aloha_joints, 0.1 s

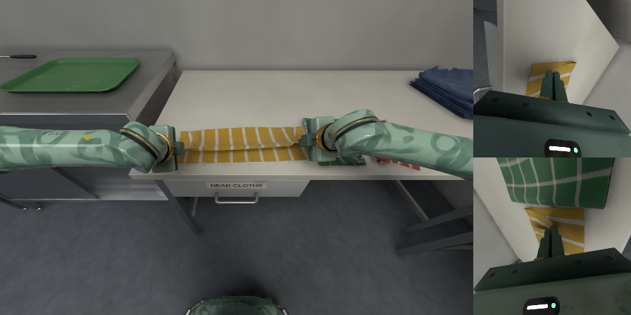R joints 93 56 -84 125 67 -86 6, 587 -214 838, 66 6 -75, -75 -6 -66, 2. L joints 104 48 -98 131 71 -102 35, 555 184 838, 67 6 -74, 74 6 67, 2. Torso joints 168. Base. Head 0 50. Camera 225 0 1194, 64 0 -77, 0 -100 0
[1.814, 0.835, -1.703, 2.288, 1.239, -1.778, 0.603, 0.02, 1.632, 0.979, -1.472, 2.188, 1.170, -1.508, 0.096, 0.02, 0.168, 0.000, 0.000, 0.000, -0.001, 0.872]

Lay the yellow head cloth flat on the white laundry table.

[1.807, 0.837, -1.711, 2.303, 1.231, -1.790, 0.616, 0.03, 1.620, 0.990, -1.478, 2.223, 1.158, -1.531, 0.136, 0.04, 0.168, 0.000, 0.000, 0.000, -0.001, 0.872]
